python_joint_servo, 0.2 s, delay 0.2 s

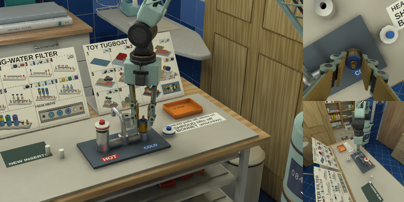R joints 43 35 121 0 25 85, 499 -441 98, 0 0 -100, -78 62 0, 33. Torso joints 151. Camera 1171 810 886, -44 -78 -44, -87 49 1
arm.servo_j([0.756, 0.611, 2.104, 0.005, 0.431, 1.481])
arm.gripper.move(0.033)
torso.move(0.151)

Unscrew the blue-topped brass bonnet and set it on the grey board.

arm.servo_j([0.757, 0.610, 2.098, -0.001, 0.439, 0.798])
arm.gripper.move(0.024)
